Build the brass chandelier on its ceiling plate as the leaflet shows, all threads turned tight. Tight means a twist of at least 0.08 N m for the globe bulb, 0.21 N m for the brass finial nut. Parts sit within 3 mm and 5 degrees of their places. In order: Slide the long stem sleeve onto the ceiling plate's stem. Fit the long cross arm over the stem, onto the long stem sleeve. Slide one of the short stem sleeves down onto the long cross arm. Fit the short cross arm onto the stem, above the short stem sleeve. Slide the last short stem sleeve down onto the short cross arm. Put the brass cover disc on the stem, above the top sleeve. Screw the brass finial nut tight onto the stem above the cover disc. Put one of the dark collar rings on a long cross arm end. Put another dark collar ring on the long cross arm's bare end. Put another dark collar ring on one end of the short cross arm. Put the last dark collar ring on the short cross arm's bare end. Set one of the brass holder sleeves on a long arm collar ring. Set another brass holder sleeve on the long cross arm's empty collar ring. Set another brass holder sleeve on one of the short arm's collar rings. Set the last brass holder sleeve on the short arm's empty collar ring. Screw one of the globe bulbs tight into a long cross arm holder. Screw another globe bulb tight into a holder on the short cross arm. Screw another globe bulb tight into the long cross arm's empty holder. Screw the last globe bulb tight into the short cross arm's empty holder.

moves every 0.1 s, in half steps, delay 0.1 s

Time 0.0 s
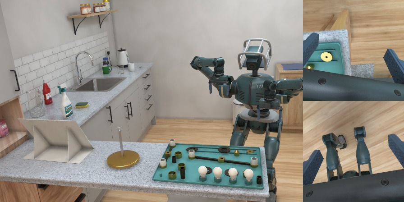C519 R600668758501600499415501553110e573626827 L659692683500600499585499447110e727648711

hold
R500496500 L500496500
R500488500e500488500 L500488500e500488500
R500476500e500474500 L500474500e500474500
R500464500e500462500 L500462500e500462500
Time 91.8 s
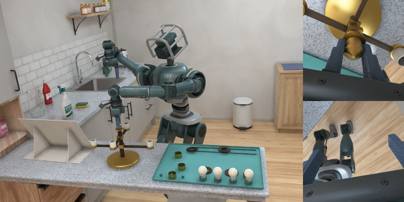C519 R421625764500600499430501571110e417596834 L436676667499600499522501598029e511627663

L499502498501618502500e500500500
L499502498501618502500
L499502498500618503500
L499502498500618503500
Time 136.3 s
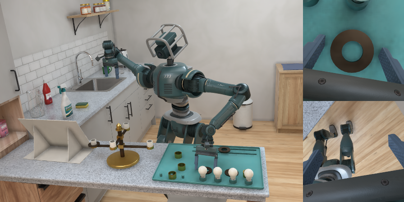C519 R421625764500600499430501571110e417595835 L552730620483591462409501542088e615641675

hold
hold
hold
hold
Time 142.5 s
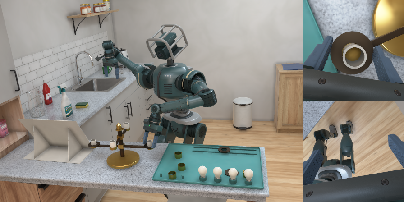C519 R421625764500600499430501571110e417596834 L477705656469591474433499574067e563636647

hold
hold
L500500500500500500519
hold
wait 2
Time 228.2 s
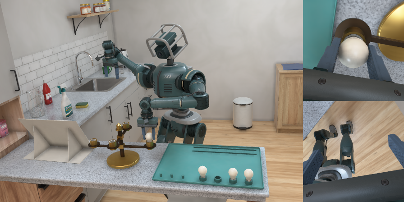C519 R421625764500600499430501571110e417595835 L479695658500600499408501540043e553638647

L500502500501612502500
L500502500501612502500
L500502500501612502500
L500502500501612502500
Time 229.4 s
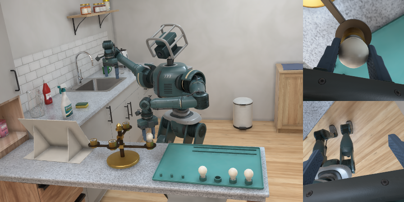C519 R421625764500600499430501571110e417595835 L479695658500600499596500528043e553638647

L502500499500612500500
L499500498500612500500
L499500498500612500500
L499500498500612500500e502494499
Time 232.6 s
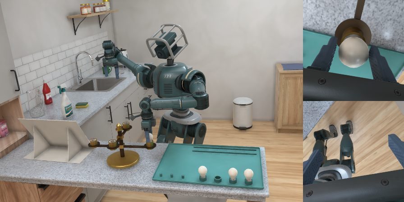C519 R421625763500600499430501571110e417595835 L479696658501600500502500600053e553638647

L500500500500378500500
L500500500499378498500
L500500500499380498500
L500500500500380500500e500498500
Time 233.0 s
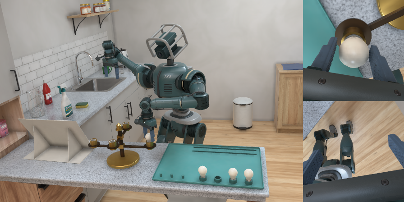C519 R421625763500600499430501571110e417595835 L479696658501600500424501565053e553639647

L500500500500378500500
L500500500499386498487
L500502500499428498500
L500500500500472500500
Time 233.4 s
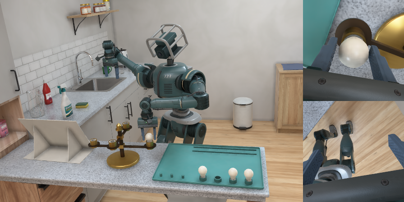C519 R421625763500600499430501571110e417595835 L479696658500600499401500489047e553639647

L500500500
L500500500500508500500
L500500500500546500496
L500500500500588500500e497494500
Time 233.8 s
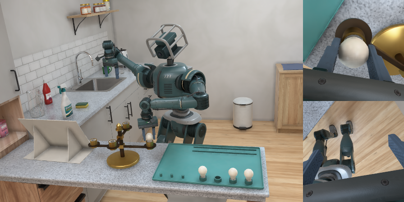C519 R421625763500600499430501571110e417595835 L479696658500600499401500489043e553639647

L500500500501610502500
L500500500501614502500
L500500500501616502500
L500500500501616502500
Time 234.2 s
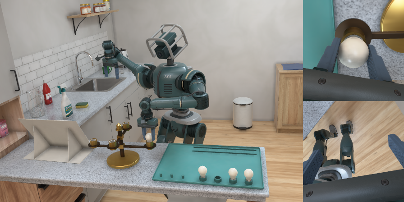C519 R421625763500600499430501571110e417596835 L479696658501600500422501562043e553639647

L500500500501614502500e504494499
L500500500501614502500
L500500500501614502500
L500500500503616500500
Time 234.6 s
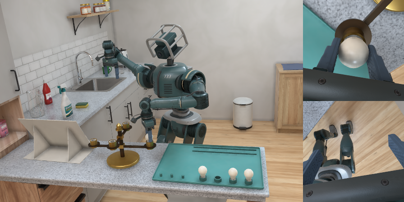C519 R421625763500600499430501571110e417595834 L479696658501600499494501600043e553638647

L500500500503616500500
L500500500503614500500
L500500500503614500500e500498500
L500500500503614500500
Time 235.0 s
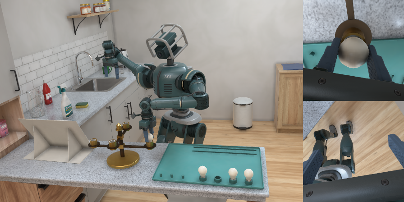C519 R421625764500600499430501571110e417595835 L479696658500600499570501572043e553639647

L500500500502614499500
L500500500502614499500
L502500499500616500500e497494500
L500500500500612500500
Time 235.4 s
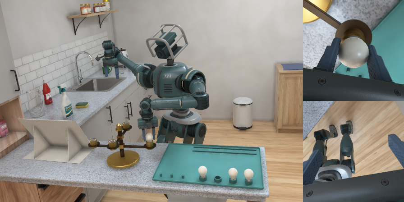C519 R421625763500600499430501571110e417595835 L479696658500600500600500497043e553639647

L500500500500590500500
L500500500500568500500
L500500500500556500500
L500500500500554500500
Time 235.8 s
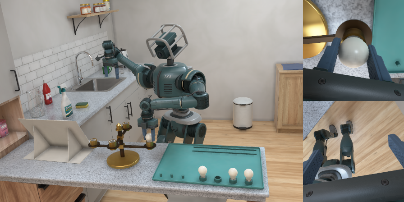C519 R421625763500600499430501571110e417595835 L479696658500600500580500440043e553638647

L500500500500554500500
L500500500500554500500
L500500500500554500500
L500500500500552500500
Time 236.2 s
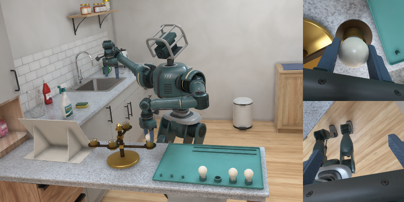C519 R421625763500600499430501571110e417595835 L479696658500600500551499414043e553639647

L500500500500534500500
hold
hold
L500500500500502500516
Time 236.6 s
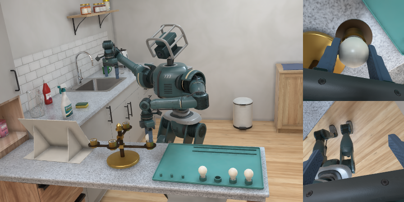C519 R421625763500600499430501571110e417595835 L479696658501600500534499406043e553639647

hold
hold
hold
L500494500
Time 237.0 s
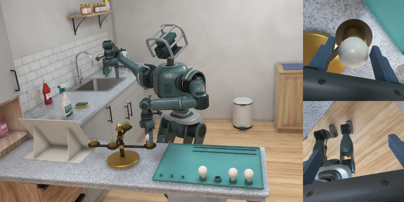C519 R421625763500600499430501571110e417595835 L479696658501600500534499406059e553639647

Re500500500 L500470500e500480500
L502440499500496500500
L514408491500470500500
L527392483500438500500
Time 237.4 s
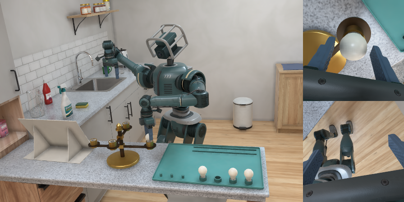C519 R421625763500600499430501571110e417595835 L479688658500600499537499407059e554633647

L546400470500414500500
L562422462502402499500
L571450454502398499500
L574474452499396498504e570492510
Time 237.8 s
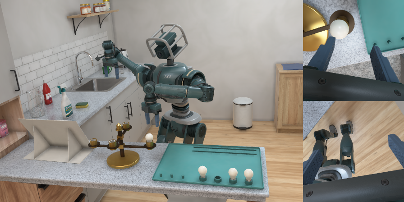C519 R421625764500600499430501571110e417595835 L490669651500600500585500447059e565628648

L573492453499394498500e570496513
L570504456500394500500
L565514457500394500500
L564520458500396497500
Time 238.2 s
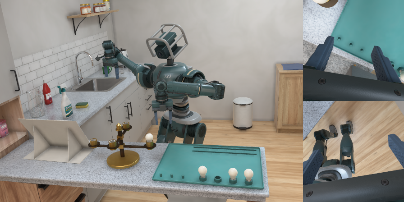C519 R421625764500600499430501571110e417595835 L505667641500600500598500521063e579629651

L561524460500396497500
L559526462500394500500
L558526463500394500500
L558528463500396500500
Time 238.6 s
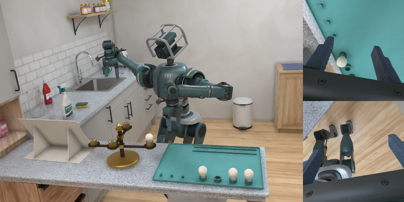C519 R421625763500600499430501571110e417595835 L518672633500600500556500583063e589632655

L555530463499396498500
L553530464499394498500
L555532466500394500500
L555532466500396500500
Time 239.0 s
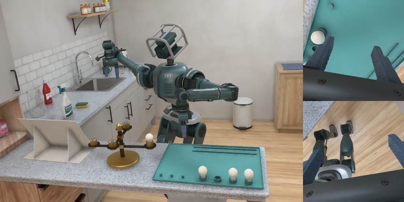C519 R421625763500600499430501571110e417595835 L530679625500600500482500598063e597635659

L553532464500396500500
L553534464500394500500
L556534464500394500500
L558536463500396497500
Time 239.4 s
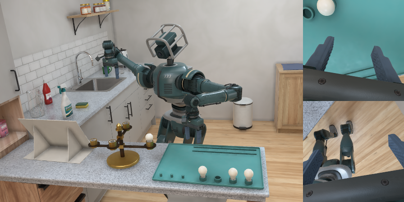C519 R421625763500600499430501571110e417595835 L541686618500600500419500558063e602637663

L558536463500396497500
L558536463500394500500
L561538460500394500500
L564540458500396500500
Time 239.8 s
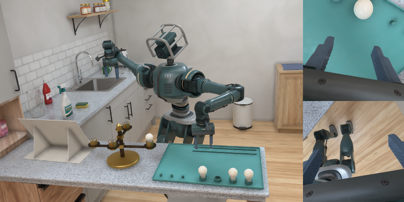C519 R421625763500600499430501571110e417595835 L554694610500600500401500486063e605638665

L568540454499396498500
L574540452499396498500
L581538447500398500500
L583536447500404500500
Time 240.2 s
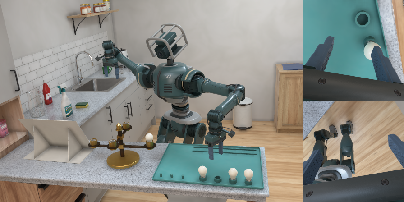C519 R421625764500600499430501571110e417595835 L569702601501600500438500421063e605638665

L570524456500428500500
L549512468497454500500
L526504481499478498500
L511502491499490498500
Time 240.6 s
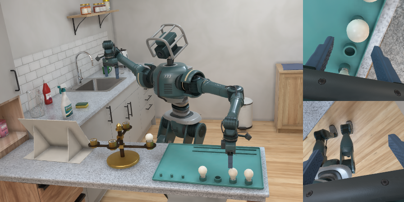C519 R421625763500600499430501571110e417595835 L582707592500600500481500402063e603639663

L502500496
hold
hold
L500500500
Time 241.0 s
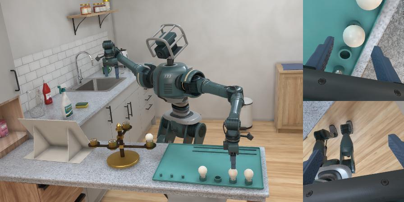C519 R421625763500600499430501571110e417595835 L583707592501600499483500401063e603639663

L500504500
L500524500501500502500
L500548497501502502500
L502560499
L500558500
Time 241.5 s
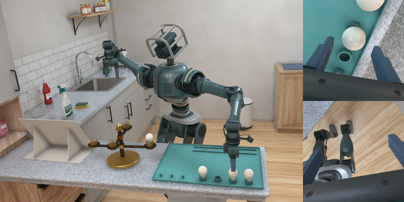C519 R421625764500600499430501571110e417595835 L583713591500600500482500402063e601641661

L500540500
L500524500
hold
hold
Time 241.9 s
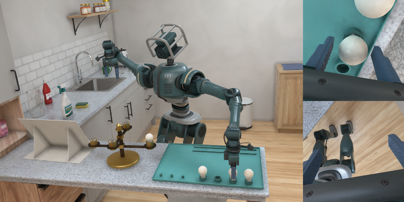C519 R421625763500600499430501571110e417595835 L583721591500600500482500402063e599642660

L500500500
L500500500500500500477
hold
hold
hold
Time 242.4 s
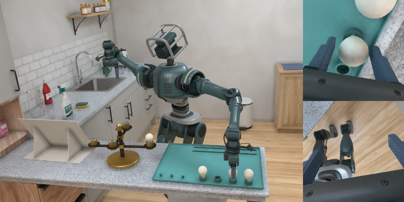C519 R421625763500600499430501571110e417595835 L583721591500600500482500402049e599642660

hold
hold
hold
L500500500500500500496
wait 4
L500472500
L495442504
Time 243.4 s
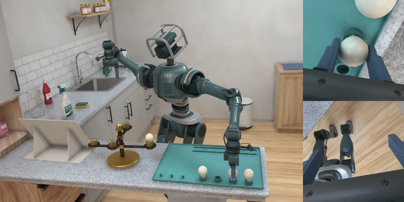C519 R421625763500600499430501571110e417595835 L583721591500600500482500402043e600642661

L468424527500504500500
L434422552500508500500
L412428567500510500500
L405434573503512500500
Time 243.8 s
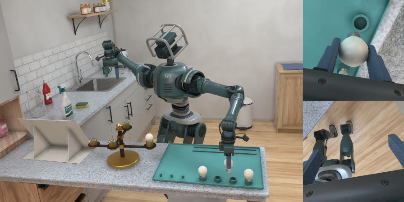C519 R421625763500600499430501571110e417595835 L574705598500600499478499402043e606638666

L402440576503514500500
L402444576503516500500
L400446577503516500500
L399448578503518500500
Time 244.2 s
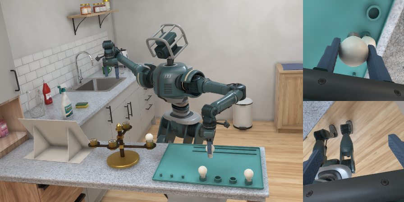C519 R421625763500600499430501571110e417595835 L553693614500600500469500405043e606637666

L396450578500518500500
L396452578500518500500
Re500500500 L396454578503520500500e445494462
L396456578503520500500
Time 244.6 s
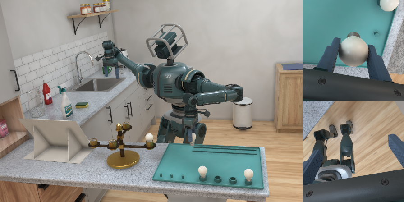C519 R421625763500600499430501571110e417595835 L532682630500600499457499410043e598637659

L396456578500520500500
L397460579500520500500
L397462579500520500500
L395466581503520500500e392480470
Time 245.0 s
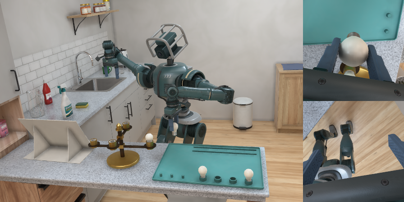C519 R421625763500600499430501571110e417595835 L510673646500600499444499417043e579635651

L393468580501520502500
L393472580501518502500e383466487
L393476580500518500500e384458497
L393478580500518500500e384446510
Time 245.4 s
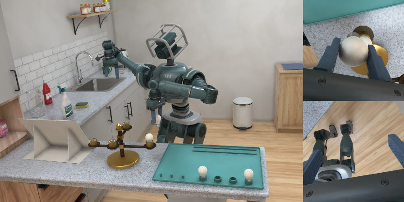C519 R421625763500600499430501571110e417595835 L487667663500600500433500426043e555628648

L393484580501518502500e382460520
L391490582501516502500e379474529
L391500582501514502500
L393508580500514503500
